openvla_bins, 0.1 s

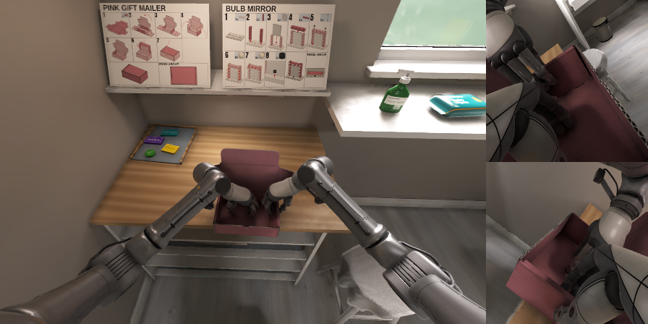R 125 177 788, 0 71 70, -100 -1 1, 17, tips 16 38 135, 25 72 135, 6 70 136, -12 67 133. L -6 196 815, 0 71 71, -100 3 -4, 47, tips 13 -19 135, 25 -82 135, 7 -81 135, -11 -81 132. Base. Head 2 45. Camera 1492, 0 -71 -70

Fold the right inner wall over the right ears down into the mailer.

128 128 128 128 128 128 0 130 138 121 128 122 125 128 125 126 128 128 128 128 128 128 128 128 128 118 128 128 128 128 128 128 128 128 128 128 128 128 128 128 128 128 128
